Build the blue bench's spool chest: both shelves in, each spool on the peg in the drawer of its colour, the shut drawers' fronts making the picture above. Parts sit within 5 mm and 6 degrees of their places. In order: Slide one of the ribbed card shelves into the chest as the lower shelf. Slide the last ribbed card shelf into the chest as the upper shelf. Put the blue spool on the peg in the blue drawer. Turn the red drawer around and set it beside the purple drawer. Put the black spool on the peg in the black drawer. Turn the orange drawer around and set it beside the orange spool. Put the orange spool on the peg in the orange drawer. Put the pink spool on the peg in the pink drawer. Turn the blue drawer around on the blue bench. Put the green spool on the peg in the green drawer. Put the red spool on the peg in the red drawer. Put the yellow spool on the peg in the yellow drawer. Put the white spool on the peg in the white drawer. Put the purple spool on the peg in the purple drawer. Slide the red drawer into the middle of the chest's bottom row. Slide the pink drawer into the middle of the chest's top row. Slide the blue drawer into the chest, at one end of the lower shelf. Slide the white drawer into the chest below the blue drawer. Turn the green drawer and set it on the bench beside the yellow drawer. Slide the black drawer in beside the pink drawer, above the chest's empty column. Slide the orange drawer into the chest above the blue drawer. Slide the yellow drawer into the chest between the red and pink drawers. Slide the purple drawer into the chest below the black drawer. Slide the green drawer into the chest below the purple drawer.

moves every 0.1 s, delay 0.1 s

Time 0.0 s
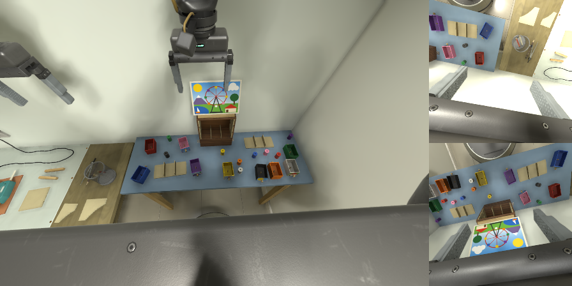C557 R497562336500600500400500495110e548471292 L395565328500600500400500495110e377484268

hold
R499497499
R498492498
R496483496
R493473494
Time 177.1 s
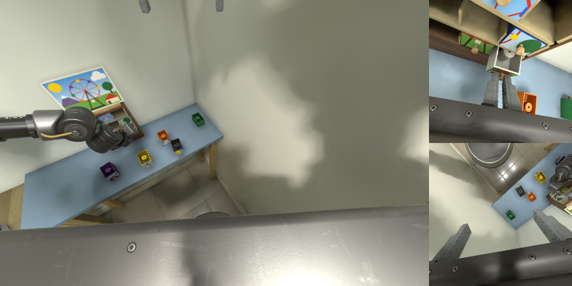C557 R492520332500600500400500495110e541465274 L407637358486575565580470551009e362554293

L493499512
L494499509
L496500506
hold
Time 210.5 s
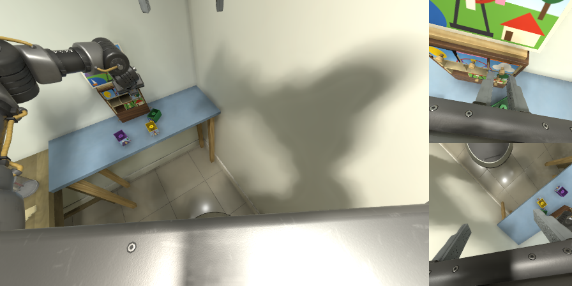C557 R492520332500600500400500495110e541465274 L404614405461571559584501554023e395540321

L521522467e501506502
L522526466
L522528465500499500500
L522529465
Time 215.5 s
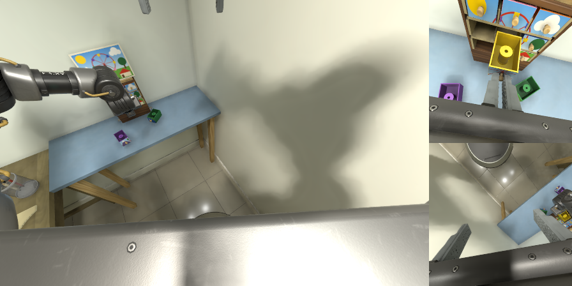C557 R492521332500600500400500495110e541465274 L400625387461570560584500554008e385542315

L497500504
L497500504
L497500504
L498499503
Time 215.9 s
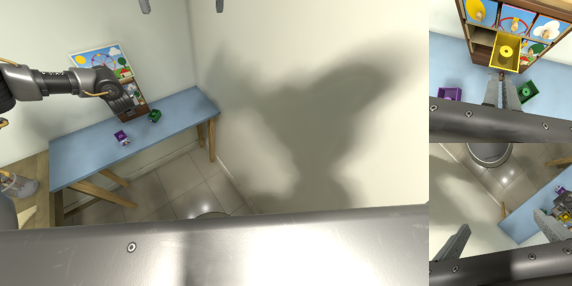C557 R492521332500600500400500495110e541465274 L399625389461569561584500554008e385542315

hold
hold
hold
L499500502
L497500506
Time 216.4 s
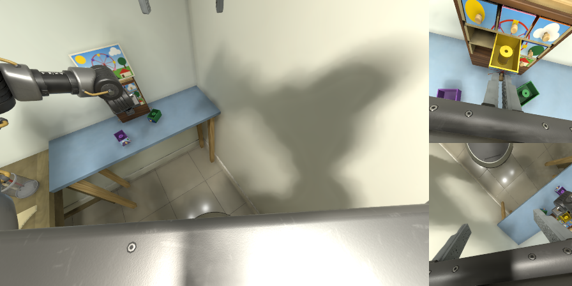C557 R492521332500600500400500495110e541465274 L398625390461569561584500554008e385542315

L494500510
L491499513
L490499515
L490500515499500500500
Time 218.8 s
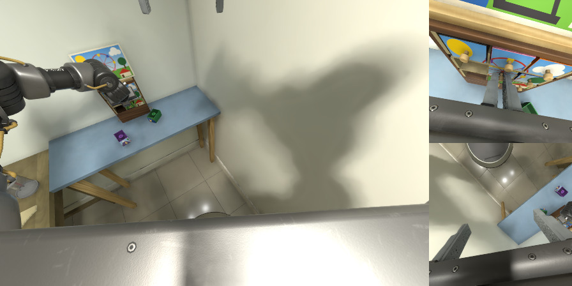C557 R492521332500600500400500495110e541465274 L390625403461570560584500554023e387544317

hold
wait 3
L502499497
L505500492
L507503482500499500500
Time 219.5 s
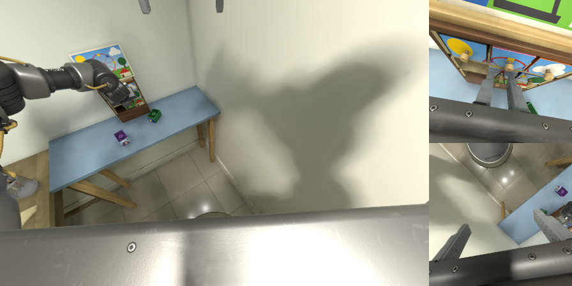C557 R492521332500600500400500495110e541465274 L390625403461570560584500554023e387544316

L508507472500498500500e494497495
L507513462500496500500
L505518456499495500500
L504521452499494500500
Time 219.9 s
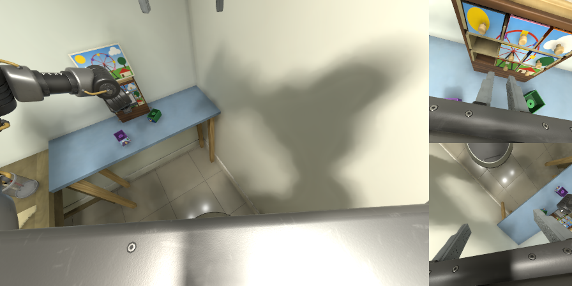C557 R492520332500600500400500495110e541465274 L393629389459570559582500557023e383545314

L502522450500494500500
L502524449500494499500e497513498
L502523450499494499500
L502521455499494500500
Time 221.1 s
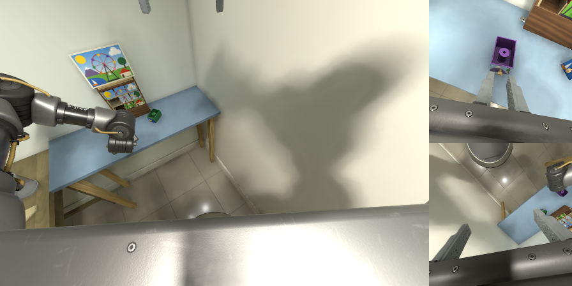C557 R492520332500600500400500495110e541465274 L395646352451571551572500569023e386553316

L496510504
L493516507
L492519508
L493516507
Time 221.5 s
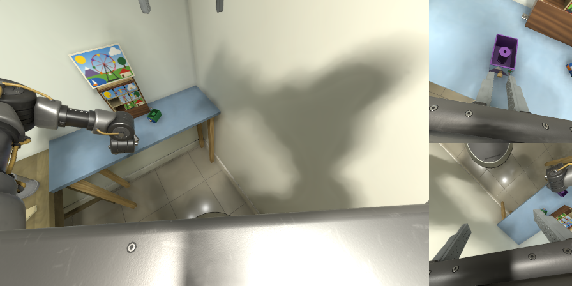C557 R492520332500600500400500495110e541465274 L392652354451571551572500569023e384557315

L496510504500500500484e494511494
L499504502e493508495
L500502500e496506496
Le498504497
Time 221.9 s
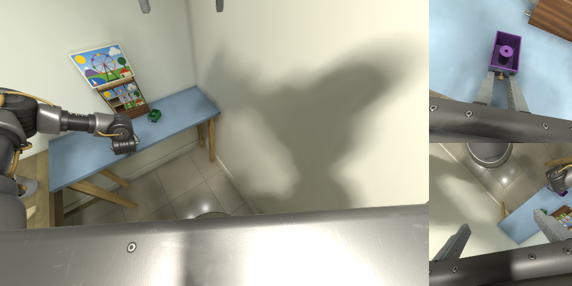C557 R492520332500600500400500495110e541465274 L391655356451571551572501569016e383560313

hold
hold
L500500500500500500497
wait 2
L500496500
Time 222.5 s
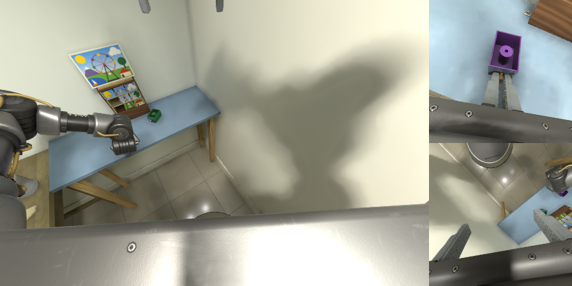C557 R492520332500600500400500495110e541465274 L391655356451571551572500569008e382561313

L500490501500501500500
L501481507500502500500
L501472513500504500500
L501464521500506500500
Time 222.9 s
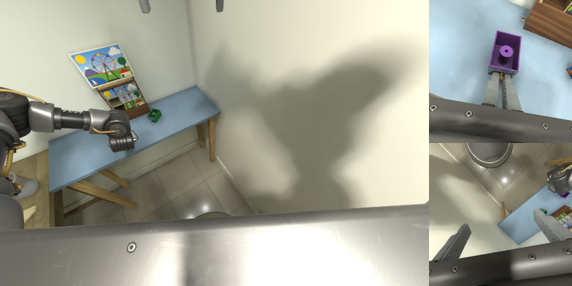C557 R492520332500600500400500495110e541465274 L391650358452571552574500568008e381558312

L501460528500508500500e490469492
L501460533501509500500e491469492
L499462534501509500500e490475490
L498471530500507500500
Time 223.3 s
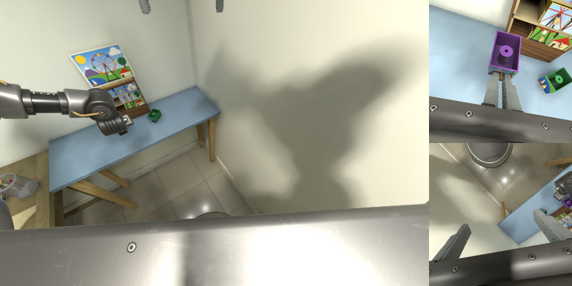C557 R492520332500600500400500495110e541465274 L391631372459571558582500557008e376544308

L496479525500505500500
L496489516
L496496509
hold
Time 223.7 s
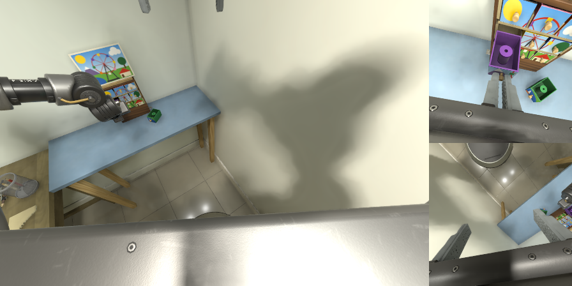C557 R492520332500600500400500495110e541465274 L390625379462571560584500554008e375541307

hold
L500499500
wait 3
L500500501
L499500502
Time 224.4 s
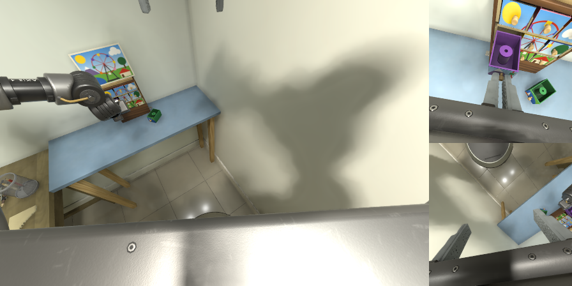C557 R492520332500600500400500495110e541465274 L390625380462571560584500554008e375541307

L498500504501500500500
L497500504
L497500504
L497499505
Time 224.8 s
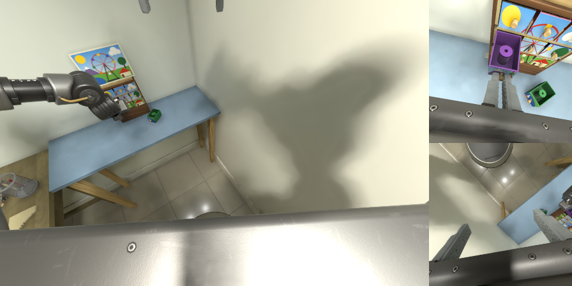C557 R492520332500600500400500495110e541465274 L389625382462570560584500553008e374542307

L497499504
hold
hold
hold
L499500502
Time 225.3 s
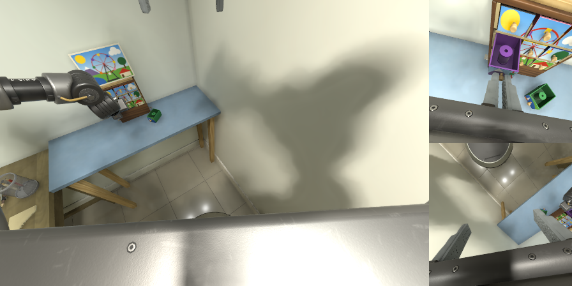C557 R492520332500600500400500495110e541465274 L388625383462570560585500553008e374542306

L497500505
L494500510
L491500514500500501500
L490500515
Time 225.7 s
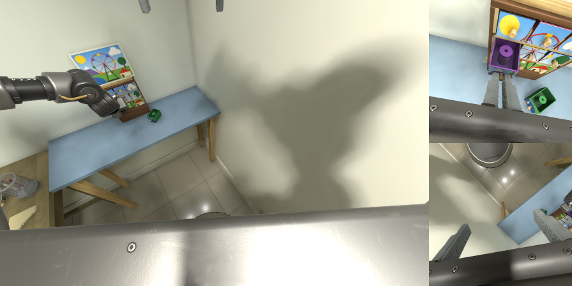C557 R492520332500600500400500495110e541465274 L386625386462570560584500554008e375542307

L490500515
L491499515
L491499514
L492499511
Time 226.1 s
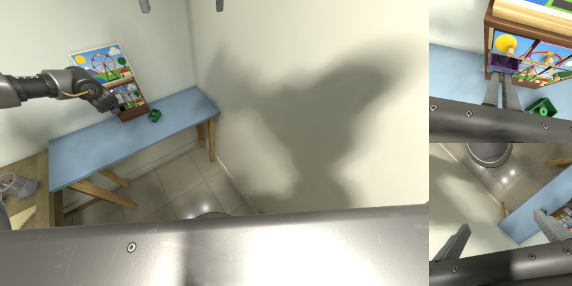C557 R492520332500600500400500495110e541465274 L381625393461570560584501553008e376543308

L494499508
L497499505
L499500503
L500500501
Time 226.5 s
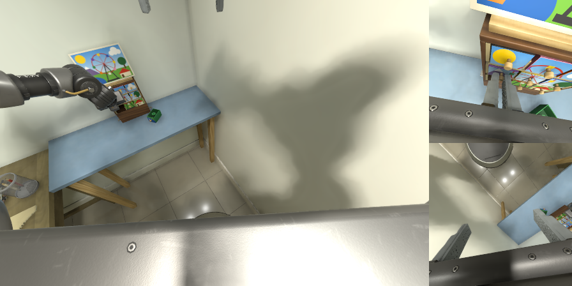C557 R492520332500600500400500495110e541465274 L379625396461570560585500553008e377544309

hold
hold
L500499500500500500515
hold
hold
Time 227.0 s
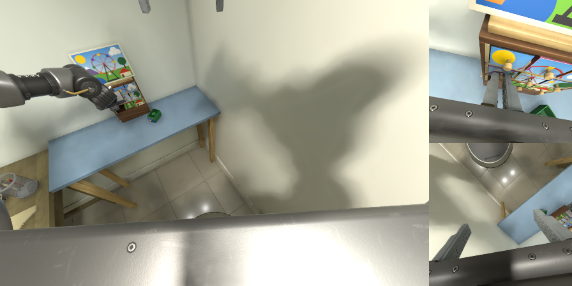C557 R492520332500600500400500495110e541465274 L379625396462570560585500553023e377544309

hold
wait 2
L502500497
L505501493500501500500e500495501
L510503490500504500500e496497497
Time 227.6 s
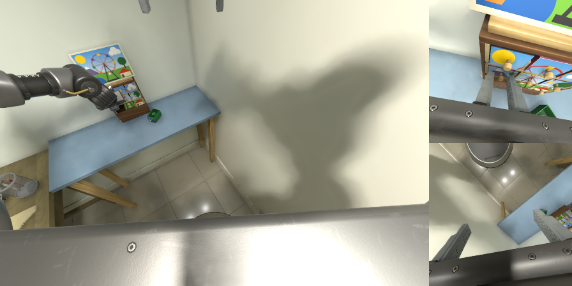C557 R492520332500600500400500495110e541465274 L380625395462570560585500553023e377543309

L517506488500508500500e490504491
L523512489499514500500e485513486
L527516492499520500500
L530521495500525499500e483517484
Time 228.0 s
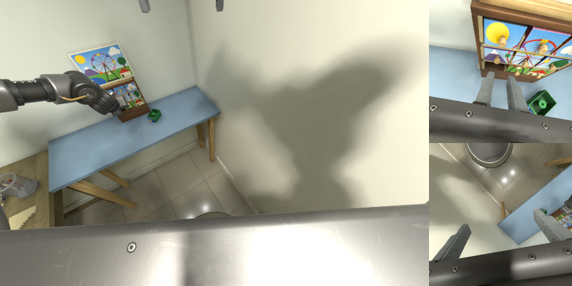C557 R492520332500600500400500495110e541465274 L386628391469570564590501543023e373545306

Re499502499 L532522497500527499500e485520484
L533523497500529500500e490519488
L534522496500529500500e496515494
L531521496500526499500e498516496
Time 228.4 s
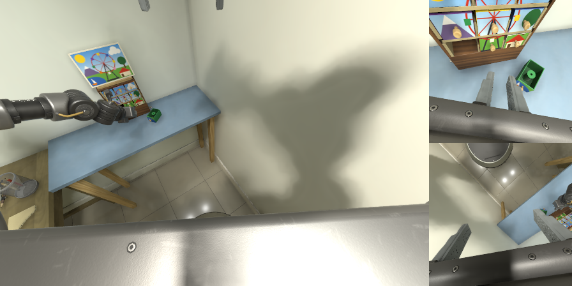C557 R492520332500600500400500495110e541465274 L402638389499571571600501500023e368554300

L526518497500523499500e498517496
L518513497500516499500e498513496
L511508498500510499500e500508499
L505502500
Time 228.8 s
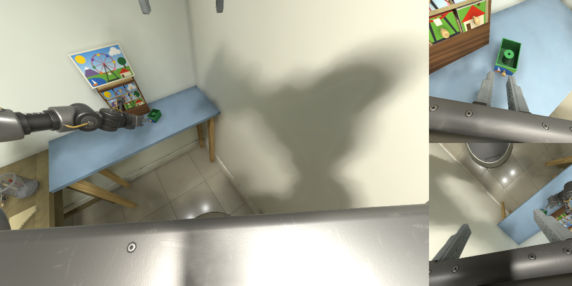C557 R492520332500600500400500495110e541465274 L411645388518571568596500474023e367559299

hold
hold
hold
L501503501
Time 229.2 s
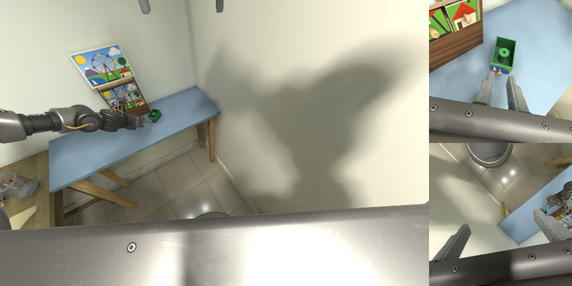C557 R492520332500600500400500495110e541465274 L412646388521571567595500470023e367560299

L501507503
L502512506
L503514509
L503515509
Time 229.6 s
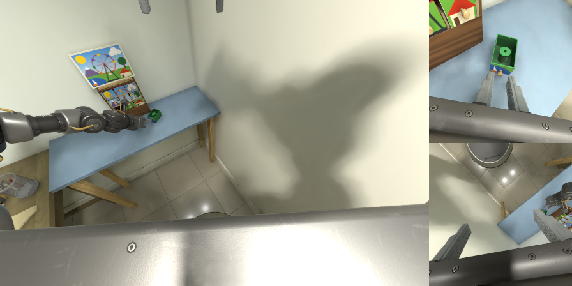C557 R492520332500600500400500495110e541465274 L413651390522571567595500470023e370563302

L502513507
L502509505
L501506503501500500484
L501503502
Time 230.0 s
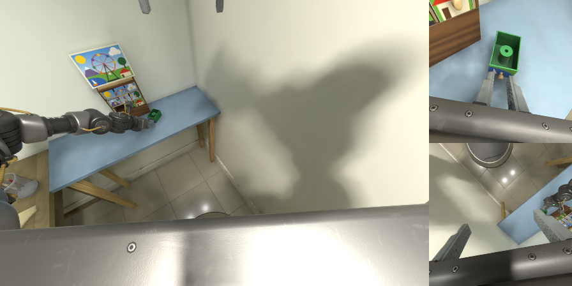C557 R492520332500600500400500495110e541465274 L414655392522571567595500470023e373566303

hold
hold
L500500500
hold
L500500500500500500497
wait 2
L500496499
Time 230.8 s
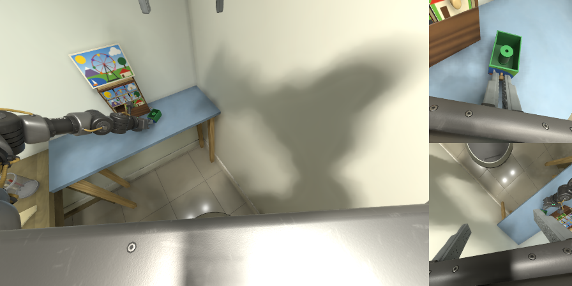C557 R492520332500600500400500495110e541465274 L414655393522570568595500470008e373567304

L499492499500499501500
L496485496500495500500
L492481491500489500500
L486480485500481500500
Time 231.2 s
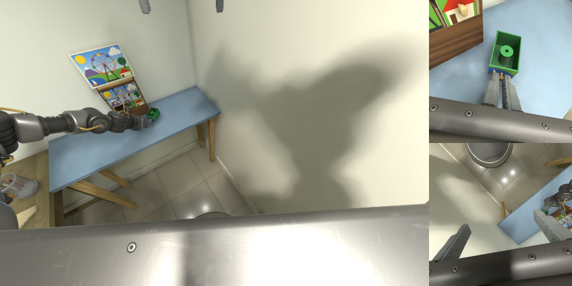C557 R492521332500600500400500495110e541465274 L412651391518570569597500475008e371565302

L481481480500475500500e491488492
L477483477499471500500e495488496
L475485477499468500500e500491502
L473485481500468500500e505494507
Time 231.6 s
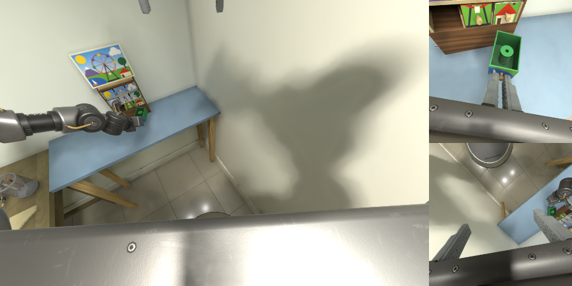C557 R492520332500600500400500495110e541465275 L404643383491571570599500513008e367559299

L473487487500471501500e510497513
L475489495500478501500e511498512
L479492501500484501500e509498511
L485496504500491500500e506497506
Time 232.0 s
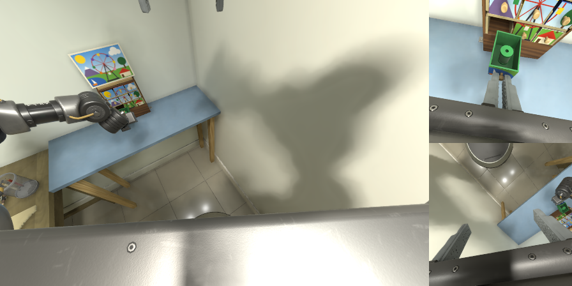C557 R492520332500600500400500495110e541465274 L392637378464570561586500551008e371557303

L492499505500496500500e502498504
L497500503e501500502
hold
hold
